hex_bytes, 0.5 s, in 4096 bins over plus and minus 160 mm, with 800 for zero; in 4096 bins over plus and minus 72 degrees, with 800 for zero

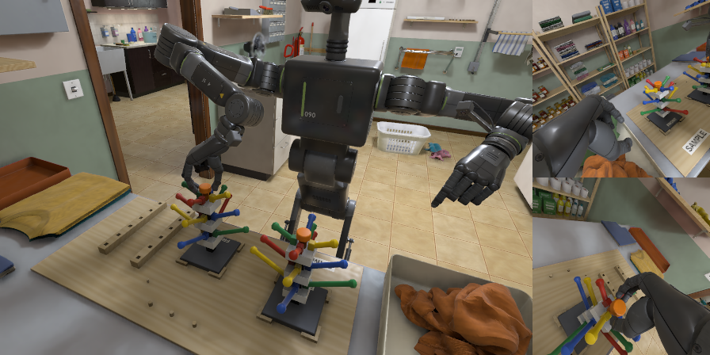R -149 396 629, 0 100 0, -100 0 -3, 33, tips 15 22 124, 24 71 125, 6 71 125, -10 41 58, -22 41 52. L 365 332 492, -42 91 2, 61 26 75, 18, tips 15 -24 124, 16 -70 125, 6 -44 74, -10 -40 66, -22 -39 60. Base. Camera 644, 1 50 86, 100 -2 0

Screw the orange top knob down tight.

7F28007FA801801174A5B80080080080080080080080E80080180782980A7EC8388088077FC800800800D10800800800800800800800800800800800800800800800800800800
